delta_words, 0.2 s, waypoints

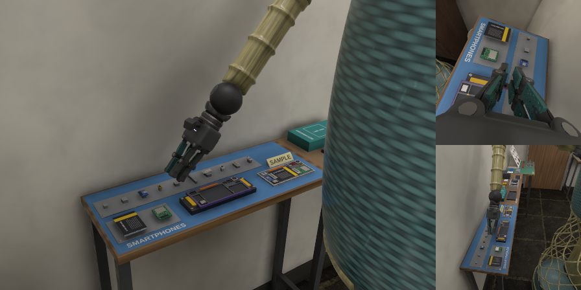R -95 553 922, -54 77 -34, -54 -1 84, 12. Camera 636, 1 46 89, 100 -2 0

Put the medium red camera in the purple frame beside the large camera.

R right 49 down 1 away 16 tipaway 0 close 4
